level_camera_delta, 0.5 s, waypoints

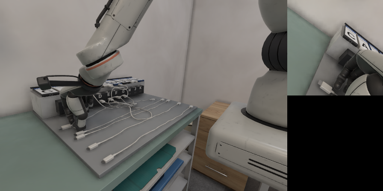R -228 242 436, -9 99 11, -70 -14 70, 3, tips 24 49 155, 25 85 157, 9 62 105, -14 57 94, -30 56 85. Base. Camera 254, 1 27 96, 100 -5 0

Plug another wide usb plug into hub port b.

R500512500500500501499t500501500i500497500m500500500r500500500l500500500 B500500500
